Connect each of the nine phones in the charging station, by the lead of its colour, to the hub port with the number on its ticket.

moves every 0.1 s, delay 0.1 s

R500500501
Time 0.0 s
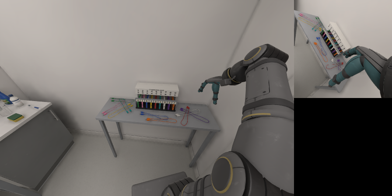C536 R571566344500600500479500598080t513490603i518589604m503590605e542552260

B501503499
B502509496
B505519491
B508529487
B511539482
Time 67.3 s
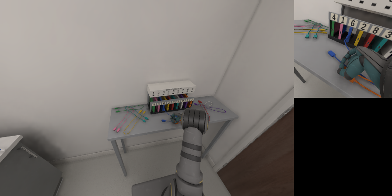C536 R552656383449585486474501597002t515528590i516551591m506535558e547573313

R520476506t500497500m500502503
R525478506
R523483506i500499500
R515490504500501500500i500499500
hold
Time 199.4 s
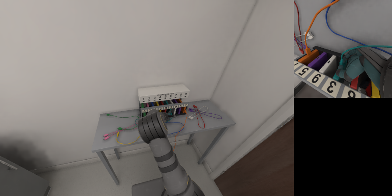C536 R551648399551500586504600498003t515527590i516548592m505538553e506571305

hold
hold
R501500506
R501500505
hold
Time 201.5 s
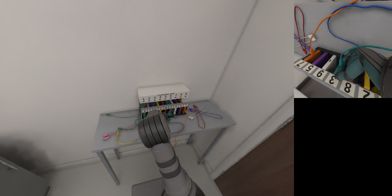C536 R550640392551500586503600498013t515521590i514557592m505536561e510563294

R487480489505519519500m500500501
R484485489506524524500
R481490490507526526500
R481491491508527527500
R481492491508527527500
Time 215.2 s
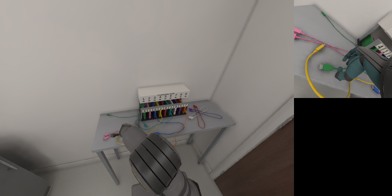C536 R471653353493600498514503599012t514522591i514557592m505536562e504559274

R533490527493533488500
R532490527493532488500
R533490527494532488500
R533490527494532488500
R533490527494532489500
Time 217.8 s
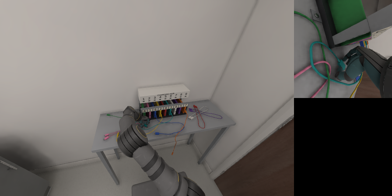C536 R499662376517596478581500559012t514522591i514557592m505536562e489583299

hold
Rt500503500i500497500
Rt501505500i501495500
hold
Ri500495500
Ri500495500
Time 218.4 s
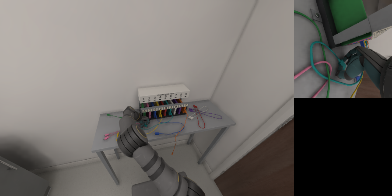C536 R499662376517596478581500559006t515526591i515552592m505536562e489583299

Rt500499499i500499499
Rt500503498i501496498m500500498
Rt501507496i502492496m500500497
Rt501509496i502491496
R501496500t501506498i501493498m500500497
R501492501t501507497i501492497m500500497
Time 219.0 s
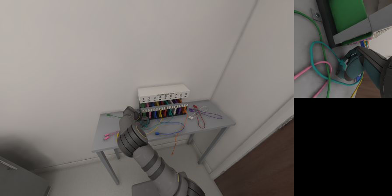C536 R499662376517596478581500559004t515526590i516551591m505536559e489583299

R500485502t500506497i500493497
R499481503500500499500t500504498i500496498m500500497
R499479503
R499481503m500500497
R499487503
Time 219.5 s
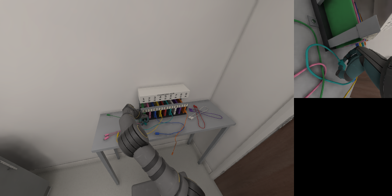C536 R498655377517596478581499559005t515526590i515550591m505536555e490581299

hold
hold
R501500500m500501499
hold
R501499499
R499496497500497500500
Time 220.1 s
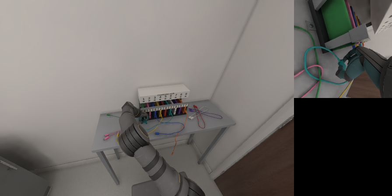C536 R498653377518596478581499559005t515526590i515550591m505537553e490581299

R496492494500493500500
R491484489500487500500
R488479484500481500500
R486477484500476500500
R485479486500473500500
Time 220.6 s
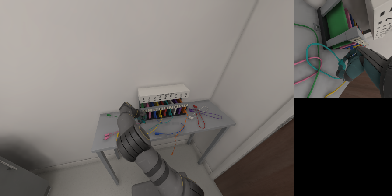C536 R494646372522596482567499574005t515526590i515550591m505537553e492572290

R485484492500470500500t500505498i501495497
R485488497500468500500t500504499i501496498
R486491500500467500500
R486492501499466500500
R486492501500466501500
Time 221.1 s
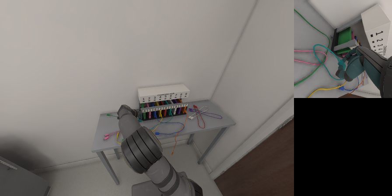C536 R487641371528596494524499597005t515526590i515550591m505537553e500563282

R486492502500465501500
R487492502500466501500
R487492502500466500500
R487492502500466500500
R487493501500466500500
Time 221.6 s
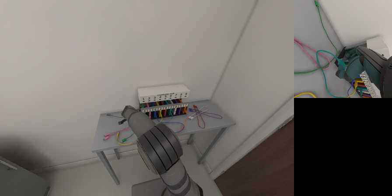C536 R481637372527596509472499596005t515526590i515550591m505537553e511557281

R487494500500467501500
R487496499500468501500
R486498498500468500500
R486500498500467500500t501505498i501495497
R485501497500466500500t500504499i500496498
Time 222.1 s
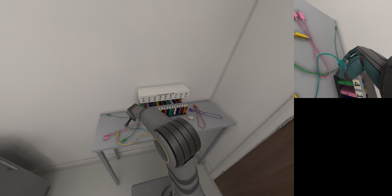C536 R474636371519596521430499571005t515526590i515550591m505537553e520555284

R486501497500465500500t501505498i501495497
R485501497500464500500t500506498i501494497
R485501497500464501500t501507497i502493496
R485500497500465501500t501508497i502492496
R485501497500465501500t501509496i502491495
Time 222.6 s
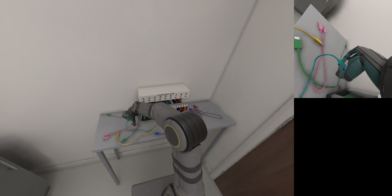C536 R467637370506596528403499526005t515526590i516550591m505537553e527558293

R485501497500465500500t501510496
R485502497500466500500t501506497i500494496
R486503495500467500500t501508497i500493496
R487505492500468500500i500491495e497516523
R487507489500468501500t501510496e495517522
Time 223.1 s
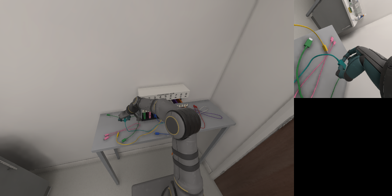C536 R460638368492596527403499475005t515526590i517550591m505537553e529564304

R487509488500467500500t501509496
R487509487500467500500t501505498i500495497
R487509487500467500500t501504499
R487509486500467500500t500505498
R487509487500467500500i500496498
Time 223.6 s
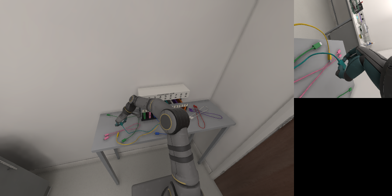C536 R454641362479596520428499431005t515526591i516550591m505537553e525573313

R487509487500467500500i500495497
R487509487500467500500t501507497i501494497
R487511485500468500500t501508497i502492496
R487513484500469500500t501509496
R487516481500471500500t500508497
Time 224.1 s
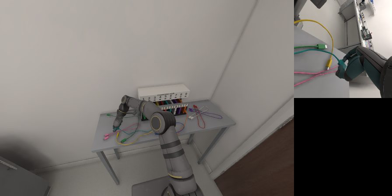C536 R447646355472596508470499405005t515526590i516550591m505537553e516585320

R487519480500472500500t500504499i500495498
R487521478500472500500i499496498
R488522479500473500500i500496498
R490520481500477500500
R492518486500483500500
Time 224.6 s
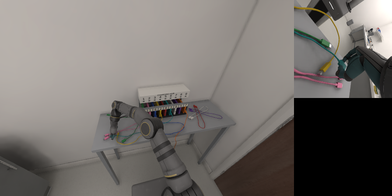C536 R442655346471596496511499401005t515526591i515550591m505537553e505596320

R496515492500490500500
R498512496500495500500
R500508499
R500505500
hold
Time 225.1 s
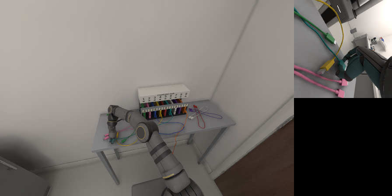C536 R440660344472596493521499402005t515526591i515550591m505537553e502600320

R501501500
hold
hold
hold
Rt500502499i500498499
Rt500499500i500499500
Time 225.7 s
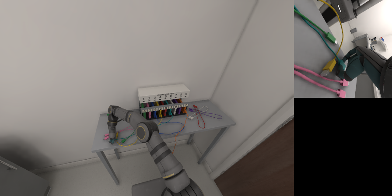C536 R440661343472596493520499402005t515526591i515550591m505537553e502600320

Ri500501500
Rt500498500i500502500
Rt500498500i500503500
Rt500497500i500503500
Rt500498500i500503500m500500501
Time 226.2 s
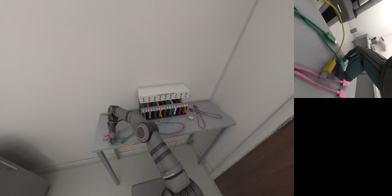C536 R440661343472596493520499402010t515523591i515553592m505537553e502600320

Rt499500500m500499505
Ri499502500m500500505
Ri499501500m500500505
Rt500501500m500500505
hold
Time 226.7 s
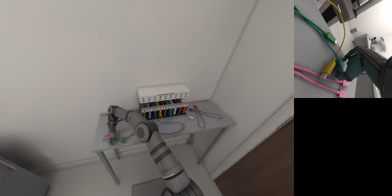C536 R440661343472596493520499402011t514523591i514556592m505537559e502600320

R501497500m500500503
R501493500
R501486501500501500500
R501478502500503500500
R500471504500507500500
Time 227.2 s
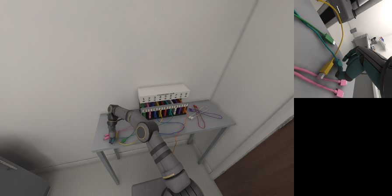C536 R440657344472596493519499402010t514523591i514556592m505537562e502598320

R499465507500512500500
R498465511500519500500
R498468514500525500500
R497476515500530500500
R496483516500534500500
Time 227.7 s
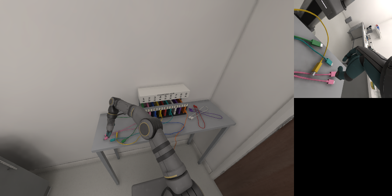C536 R439643349472596502490499401010t514523591i514556592m505537562e507590319

R495488517500537501500
R495490518500538501500
R496490518500538501500
R495491518499538500500
R497492518498538501500
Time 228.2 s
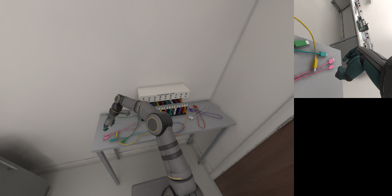C536 R437639357477596517437499422010t514523591i514556592m505537562e515579316

R500495519497537502500
R505497521495537504500
R508500522493536506500
R511502523492537507500
R512504523491536508500
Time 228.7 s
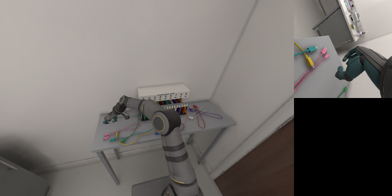C536 R438638366482596520406489468010t514523591i514556592m505537562e521572312

R513503523491537508500
R512503522490536508500
R512503522491536508500
R512504523491536509500
R513504523491536509500
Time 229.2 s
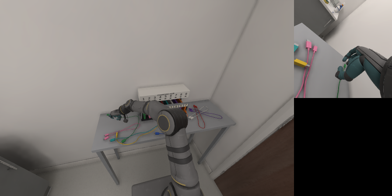C536 R443640376480597516406477525010t514523591i514556592m505537562e524569310

R513503523490536509500
R512503522491536509500
R512503522491536510500
R512504522491536510500
R512504522491536510500
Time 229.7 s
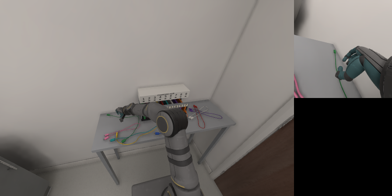C536 R449642386474596514438473574010t514523591i514556592m505537562e521567307

R512504522491536510500
R512504522491536510500
R512504522491535510500
R512503521492535511500
R512502521492535511500
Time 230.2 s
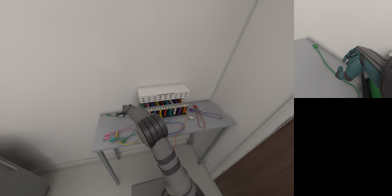C536 R454644395467593515490480598010t514523591i514556592m505537562e500571298

R512501522492536511500
R510501522492536511500
R510502521493536511500
R510503518494532510500
R509503514495526508500
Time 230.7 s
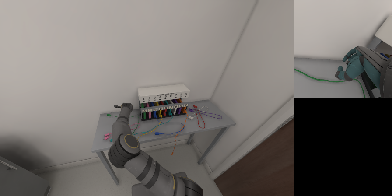C536 R458645405462589524543495590010t514523591i514556592m505537562e480591293

R506502510496517506500
R504501505498509503500
hold
R502500500500501500500
hold
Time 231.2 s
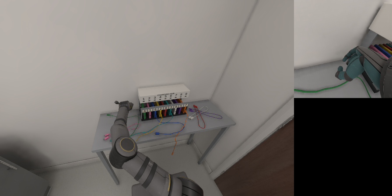C536 R460645407461588527557500582010t514523591i514556592m505537562e479596295

hold
B500503500
B500514500
B500530501
B501546501
B501556501
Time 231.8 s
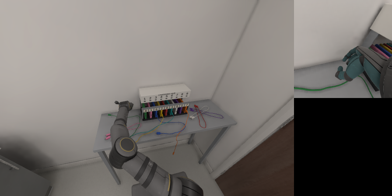C536 R459645407461588527557500582010t514523591i514556592m505537562e475596294

B501560501
B501556501
B501547501
B500532501
R503499501 B500515501
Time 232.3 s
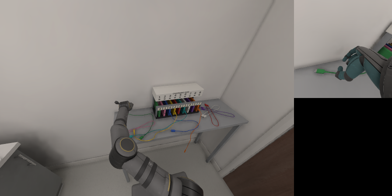C536 R460646407462588527557500582010t514523591i514556592m505537562e479596295

hold
hold
hold
hold
hold
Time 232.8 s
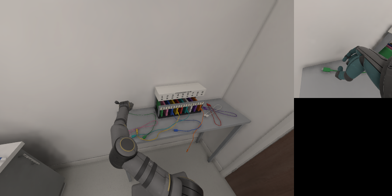C536 R460645407461588527557500582010t514523591i514556592m505537562e479596295

hold
R497505502500499501500
R493511505500497501500
R487518508501495501500
R484521510501494502500
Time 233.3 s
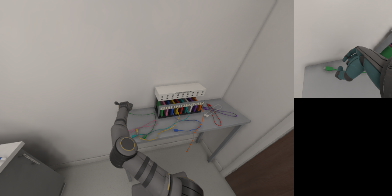C536 R457649409460588526555500584010t514523591i514556592m505537562e480598297

R482524510501493502500
R485524509501494502500
R490521507
R495517503501498501500
R499513502
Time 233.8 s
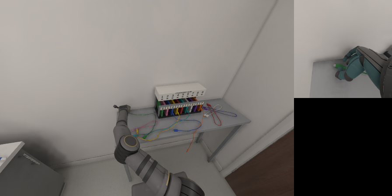C536 R451659412457587524548500588010t514523591i514556592m505537562e481604302

R500510500
R501507500
R501505500
hold
hold
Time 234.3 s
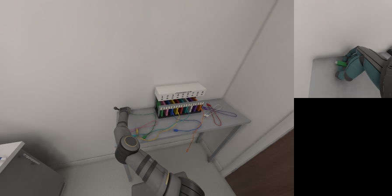C536 R451662412456587524548500588010t515523591i514556592m505537562e481606303

hold
Rt500504500i501495500
hold
Rt500504500
Ri500495500
Ri500495500
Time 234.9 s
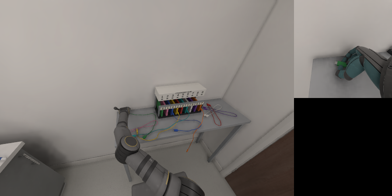C536 R451662412456587524548500588005t515526591i515551592m505537562e481606303

Rt499498500i500499500
Rt500502498i501497498m500500499
Rt500507496i501494496m500500497
R501501500t501510496i502492495
Rt500507497i501494496m500500497
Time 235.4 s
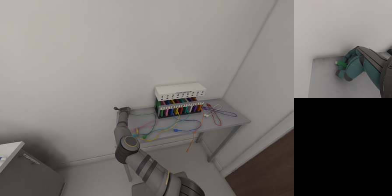C536 R451662412456587524548500588003t515527590i515549591m506537560e481606303

R501499500t500507497i501493497m500500497
R501496500t500508497i501492497
R501493500t500507497i501493497m500500497
R501488499t500504498i501496498
R501485498m500500498
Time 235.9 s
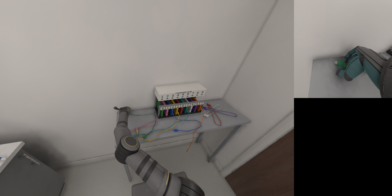C536 R451660412456587524548500588003t515527590i515549591m506537556e481605302

R501482496m500500498
R502482496m500500498
R502484496
R502488497
R501494498
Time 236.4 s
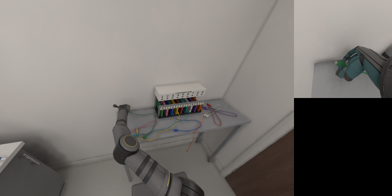C536 R451653410456587524548500588003t515527590i516549591m506537553e481600300

hold
hold
R504495498499500501500t500505498i501495497m500501499
R509489495498501502500t500507498i501493497
R517480490496503505500
R525475486493504507500t500508497e506470488
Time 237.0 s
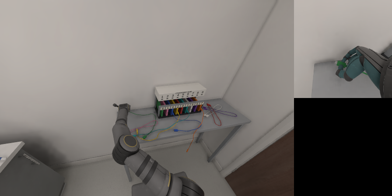C536 R453651409455586523549502587003t515527590i516549591m506538553e481596298

R532474480490506510500t500509496i501491495
R536476476488507511500t501510495i502490494
R539481472487508513500t501512494i503488493
R541485470486508514500t501514493i503487492
R542489471486508515500t501515492i503485491
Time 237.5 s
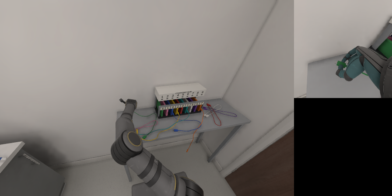C536 R467641399443581515555523580003t515527590i515549592m506538552e487579292

R542492472485509515500t502517491i504484490
R542495475485510515500
R542497476484510516500
R542499477484510516500e523484501
R542500478484510517500
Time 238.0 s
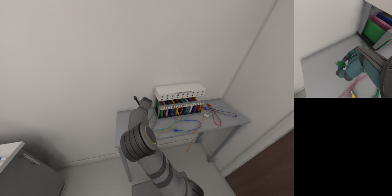C536 R484638387427568508556553564003t516527591i515548592m506538552e499567291

R542501479484511516500
R542502480484511517500
R541504483484511517500
R540506487484512518500
R540507491484513518500
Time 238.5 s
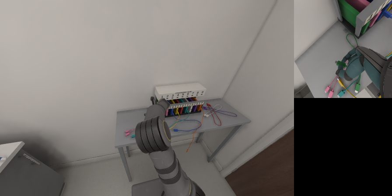C536 R502638378413548507547579539003t516527591i515549592m506538552e508564295

R540508493484513518500t500513493i503487492
R539509495484513518500t500508496i502491495e515513529
R538509496484513518500i502492495
R536510499484512516500
R534511501486511515500
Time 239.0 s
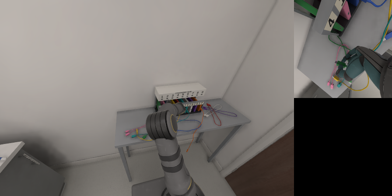C536 R518641375405526517528596510003t515527591i516549592m506538552e516569306

R531512505488509513500
R528513509490509511500
R524513511492507509500
R521512511493506507500i501491495
R516509509495505506500t500510495i501490494
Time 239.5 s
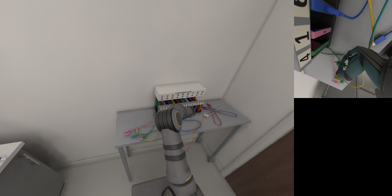C536 R531646379404512527510599490003t515527591i516548592m506538552e525577317

R511506506497504504500
R506503503t500508496i501492495
R503501501
hold
hold
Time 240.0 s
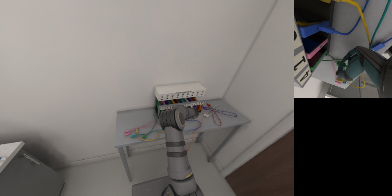C536 R535648381405509530505599487003t515527591i516548592m506538552e527580320

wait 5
R499500500
hold
hold
hold
hold
R499499505
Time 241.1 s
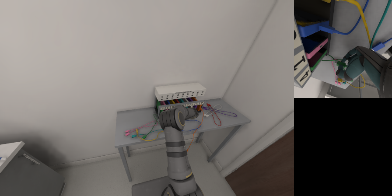C536 R534648381405509530505599487003t515527590i516548592m506538552e527580319

R497499511500499499500
R496499516e498509506
R496499517500499499500
R496499516500499499500
R496499516
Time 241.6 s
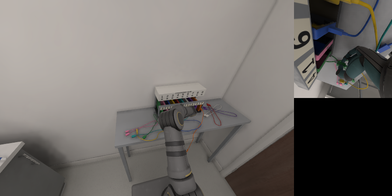C536 R533648386405510529506599487003t515527590i516548592m506538552e527583322

R497499513
R498500510
R499500506
R500500504
R500499504
